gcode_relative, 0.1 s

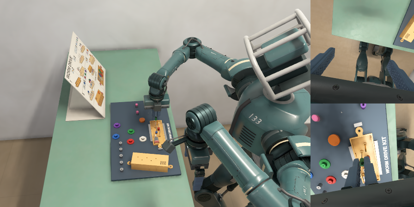R 405 -268 85, 0 -1 -100, -100 -1 0, 10. L 359 208 326, 0 0 -100, 0 -100 0, 110. Base. Camera 544 720 1047, -10 -74 -66, -99 11 2

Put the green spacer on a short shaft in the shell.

T1 G91 G1 X0.4 Y0.4 Z-2.8 A0.0 B0.0 C0.0 S0.2
